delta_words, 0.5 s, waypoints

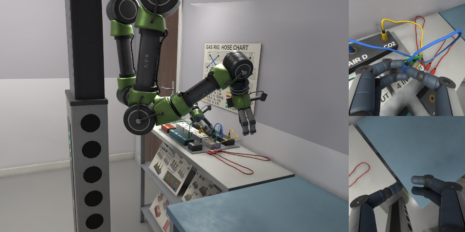R 255 270 860, 24 94 -23, -9 -22 -97, 16, tips 0 -17 130, 12 16 131, -12 16 130. L 205 414 1309, 62 71 -33, -28 -19 -94, 0, tips 0 6 128, 12 -13 133, -12 -1 128. Base. Camera 1334, 1 24 97, 100 -3 0

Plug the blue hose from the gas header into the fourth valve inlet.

R right 0 open 1t500499500i500500500m500500500 L right 3 down 10 near 3 tipaway 0t500492495i500512494m500502499
